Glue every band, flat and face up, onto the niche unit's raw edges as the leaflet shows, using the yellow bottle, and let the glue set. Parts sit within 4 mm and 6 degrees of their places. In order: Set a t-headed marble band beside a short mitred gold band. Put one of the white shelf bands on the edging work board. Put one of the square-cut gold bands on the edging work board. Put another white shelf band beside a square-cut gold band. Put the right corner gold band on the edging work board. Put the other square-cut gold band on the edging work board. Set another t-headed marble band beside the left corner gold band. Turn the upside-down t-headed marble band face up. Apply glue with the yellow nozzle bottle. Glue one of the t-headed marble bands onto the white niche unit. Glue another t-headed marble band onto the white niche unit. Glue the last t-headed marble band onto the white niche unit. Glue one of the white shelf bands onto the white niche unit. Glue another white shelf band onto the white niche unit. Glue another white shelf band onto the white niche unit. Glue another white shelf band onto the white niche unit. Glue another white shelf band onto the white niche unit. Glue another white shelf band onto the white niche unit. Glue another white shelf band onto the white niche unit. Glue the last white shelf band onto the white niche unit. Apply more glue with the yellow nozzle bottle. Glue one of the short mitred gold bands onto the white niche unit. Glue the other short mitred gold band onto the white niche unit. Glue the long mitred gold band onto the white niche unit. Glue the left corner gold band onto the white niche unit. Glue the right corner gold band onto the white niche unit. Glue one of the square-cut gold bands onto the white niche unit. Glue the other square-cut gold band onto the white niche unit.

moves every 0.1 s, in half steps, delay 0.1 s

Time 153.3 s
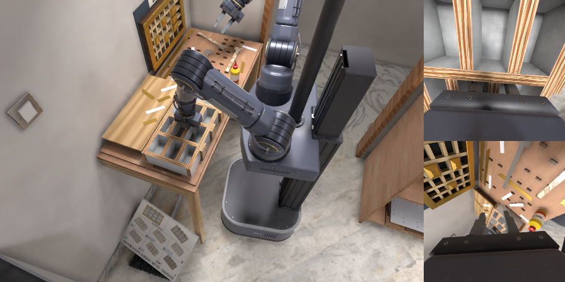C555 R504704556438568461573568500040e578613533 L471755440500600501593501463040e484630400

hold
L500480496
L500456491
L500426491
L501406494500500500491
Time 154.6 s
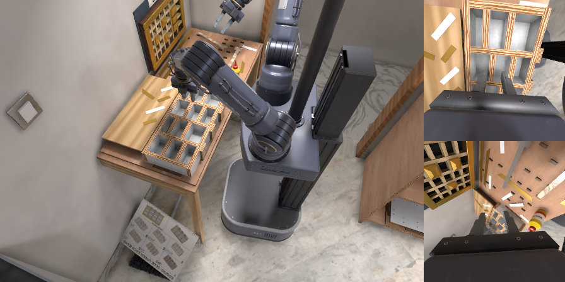C555 R504704556438568461573568500040e578613533 L472725469504599511593500463031e490623401

L506500613511500496500
L505500614511500496500
L504500612512500497500
L504500612512500497500
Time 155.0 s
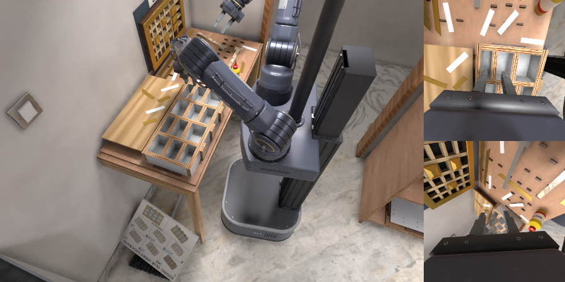C555 R504704556438568461573568500040e578613533 L473726494507598518593500463031e488631416

L505504610512500497500
L505512610512500497500
L501530604512500497500
L500548597511500496500
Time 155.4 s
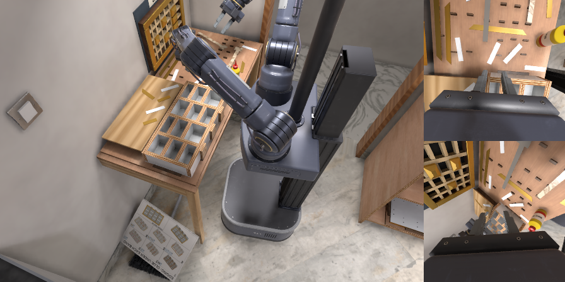C555 R504704556438568461573568500040e578613533 L473729517510596526593500463031e488644431

L497564589511500496500
L497568575510500498500
L496564557507500499500
L498552543
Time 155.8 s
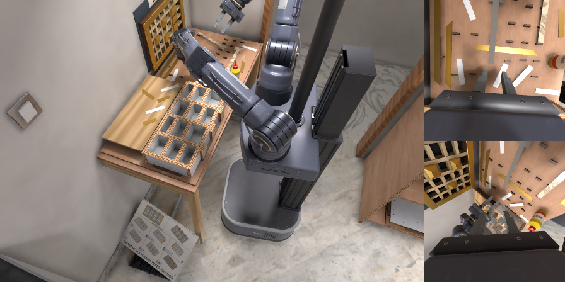C555 R504704556438568461573568500040e578613533 L473741533513594531593499463031e489658442

L498530523
L500512509
hold
hold
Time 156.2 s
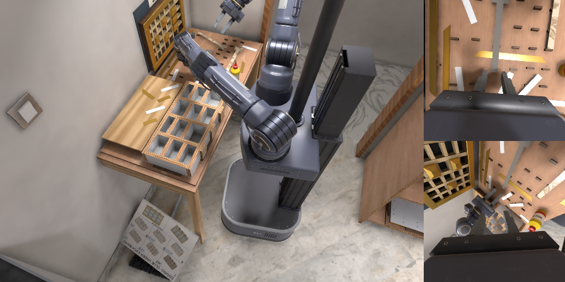C555 R504704556438568461573568500040e578613533 L472747537513594532593500463031e492669448

L504514502
L506528507
L507538510
L505534509
